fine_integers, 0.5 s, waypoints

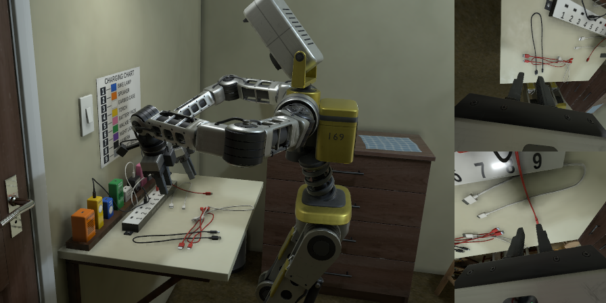R 428 -128 86, -39 -7 -92, 11 -99 3, 25. L 374 316 213, -10 -34 -93, 1 -94 35, 27. Base. Camera -22 1434 672, 19 -94 -29, -98 -21 3
42767,-12810,8619,30263,1547,-6288,2479,37405,31584,21269,27859,-167,-1392,2665,0,0,0

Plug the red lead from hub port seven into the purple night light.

40697,-14869,5337,28195,1995,-12297,2480,37426,31608,21260,27854,-169,-1398,2665,-5,-4,-4
